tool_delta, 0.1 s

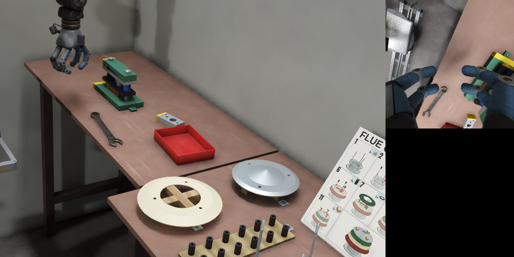R -343 670 1666, -1 100 0, 50 0 86, 42, tips 18 -30 132, 18 29 130, -18 29 130, -18 -29 130. Camera 1650, 5 45 89, 99 -10 0

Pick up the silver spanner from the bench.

R457489518499499519496t500495503i500499500m500499500r500501500
